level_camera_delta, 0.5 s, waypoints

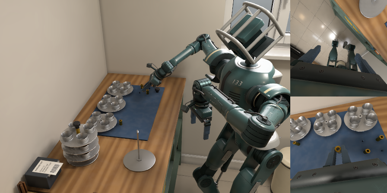R -39 909 1628, -69 72 8, 11 -1 99, 17. L 207 786 1037, 0 100 0, -30 0 95, 110. Base. Camera 1021, -2 51 86, 100 4 0

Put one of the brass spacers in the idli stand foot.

R480453311499465501483 L500500500 B500500500
